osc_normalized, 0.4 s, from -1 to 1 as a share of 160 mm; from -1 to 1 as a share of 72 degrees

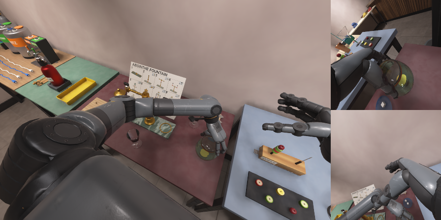R 448 -95 510, 22 91 -34, 97 -21 7, 96, tips 17 -13 122, 29 106 123, 6 107 125, -18 107 121. L 482 0 155, 0 0 -100, 41 91 0, 96, tips 17 13 122, 29 -106 123, 6 -107 125, -13 -40 66. Camera 115 40 781, 53 33 -78, 53 -85 0

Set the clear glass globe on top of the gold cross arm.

[0.000, 0.000, 0.000, 0.000, 0.000, 0.000, -1.00, 0.000, 0.000, 0.000, 0.000, 0.000, 0.000, 0.000, 0.000, 0.000, 0.000, 0.000, 0.000, -0.002, -0.002, -0.005, 0.000, 0.000, 0.000, -0.91, -0.001, -0.036, 0.009, 0.003, 0.025, 0.012, 0.000, 0.032, 0.000, 0.000, 0.000, 0.000]
